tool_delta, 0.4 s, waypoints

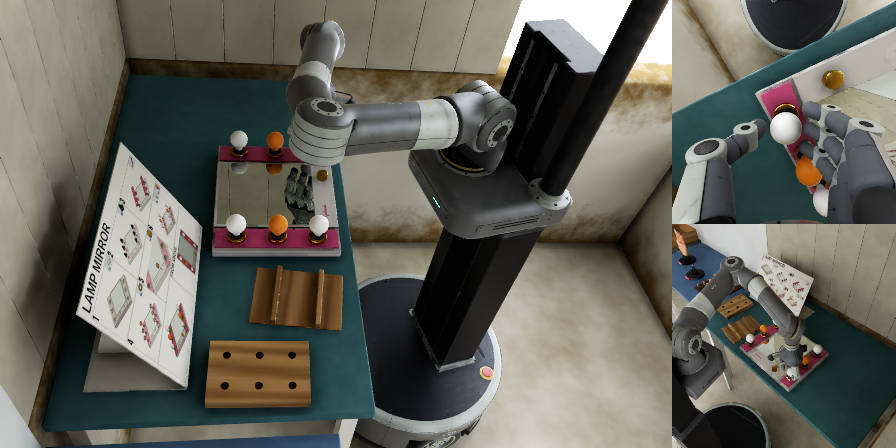R 46 989 1226, 0 100 0, -37 0 -93, 50, tips 0 -36 176, 30 32 178, 0 37 179, -30 33 178. Base. Camera 1923, 8 73 68, 99 -11 0

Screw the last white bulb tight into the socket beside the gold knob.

R499502500500500437498t500500500i500502500m500497499r500501500 B500500500
